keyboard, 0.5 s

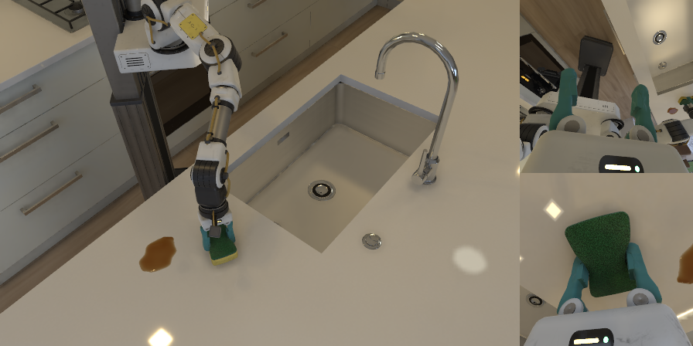R -151 967 681, 2 97 -25, -93 -7 -37, 47. L 94 557 1410, 0 100 0, 7 0 -100, 72. Camera 1913, -4 73 68, 100 5 0

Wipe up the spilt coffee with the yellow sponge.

R> a3 r16 s1 x2
